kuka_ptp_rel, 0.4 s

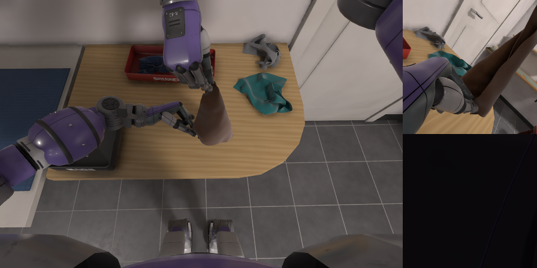R joints 99 10 -91 82 124 -109 -82, 332 -13 333, -9 -36 -93, -97 23 0, 0, tips 15 39 124, 17 53 124, 6 45 63, -10 43 56. L joints 35 42 -57 86 131 -46 -27, 325 23 132, -54 -76 -37, -81 58 0, 0, tips 14 -42 126, 16 -52 126, 6 -44 70, -10 -40 62. Torso joints 517. Base. Head 0 66. Camera 89 0 639, 41 0 -91, 0 -100 0

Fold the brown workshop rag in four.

R: PTP_REL {A1 0.39, A2 2.44, A3 -1.32, A4 0.56, A5 1.43, A6 3.41, A7 2.46}
L: PTP_REL {A1 0.73, A2 6.50, A3 -0.23, A4 7.00, A5 -3.73, A6 5.08, A7 3.98}
L: SET_middle({middle_x 0.0, middle_y -0.1, middle_z -3.9})
L: SET_ring({ring_x 0.0, ring_y -0.5, ring_z -2.9})
